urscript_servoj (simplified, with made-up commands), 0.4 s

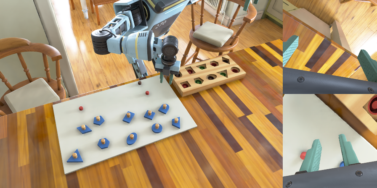R joints 137 69 -101 108 -82 94 -83, 464 -386 76, 0 0 -100, 85 53 0, 33. L joints 151 49 -95 93 113 -108 47, 487 291 246, 0 0 -100, 0 100 0, 110. Torso joints 393. Base. Camera 951 -1018 853, -49 46 -74, 69 73 0
right: servoj([2.3941, 1.2100, -1.7714, 1.8870, -1.4226, 1.6424, -1.4563])
right: rq_move(178)
left: servoj([2.6420, 0.8504, -1.6653, 1.6204, 1.9796, -1.8902, 0.8174])
left: rq_move(0)
set_torso([0.393])
set_base([0.000, 0.000, 0.0000])

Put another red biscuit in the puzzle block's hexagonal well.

right: servoj([2.4227, 1.4117, -1.7918, 1.9020, -1.4714, 1.6890, -1.5998])
left: servoj([2.6381, 0.8513, -1.6673, 1.6219, 1.9776, -1.8873, 0.8165])
set_torso([0.395])
